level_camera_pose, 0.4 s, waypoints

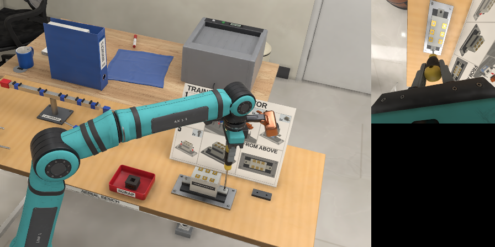R 202 1016 1105, 0 100 0, -11 0 99, 31. Camera 1230, 4 63 78, 100 -6 0
R550754526500600500489500599031

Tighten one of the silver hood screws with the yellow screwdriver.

R551754526500600500407500537022
